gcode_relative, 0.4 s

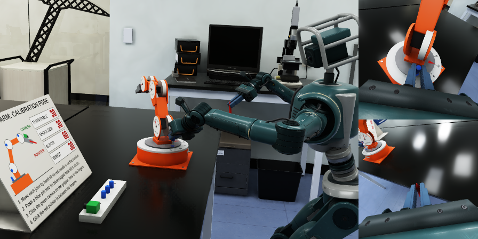R 469 -206 129, 57 58 -58, 71 -70 1, 11. L 513 371 108, 66 -48 -57, -59 -81 -1, 12. Base. Camera -90 1782 546, 37 -90 -24, -92 -39 4

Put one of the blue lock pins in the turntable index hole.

T1 G91 G1 X0.0 Y0.0 Z0.0 A0.0 B0.0 C0.0 S0.4
T2 G91 G1 X2.0 Y-2.5 Z-8.3 A0.0 B0.0 C0.0 S0.0
